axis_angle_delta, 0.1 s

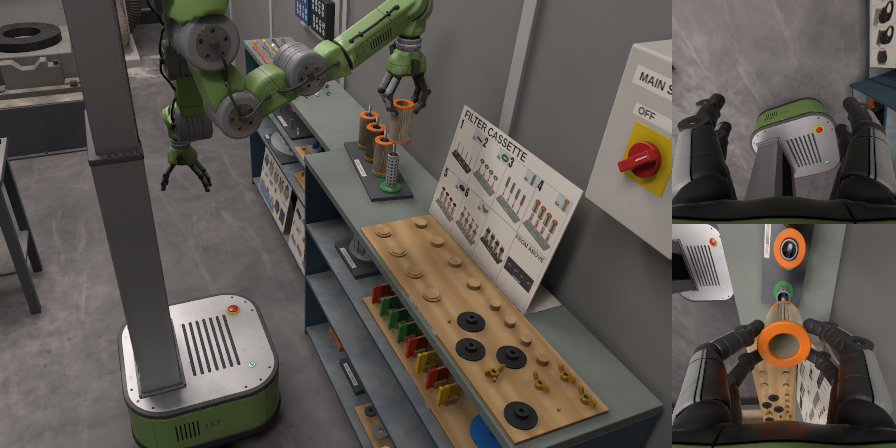R 572 -117 1024, 0 -1 -100, 100 0 0, 42, tips 18 -29 146, 18 29 146, -18 28 146, -18 -28 146. L 73 433 575, 0 0 -100, 93 -36 0, 126, tips 18 74 147, 18 -74 147, -18 -74 147, -18 74 147. Base. Camera -94 -1352 1622, 31 76 -57, 93 -35 3

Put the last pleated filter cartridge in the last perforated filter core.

right position: 0.0 2.1 -0.1; rotation: 0.98 -0.09 0.16 0.4; gripper: 2.7; thumb: 0.0 0.9 -0.2; index: 0.0 -1.4 -0.3; middle: 0.0 -1.3 -0.3; ring: 0.0 1.3 -0.3
left position: 0.0 0.0 0.0
base: 0.0 0.0 0.0
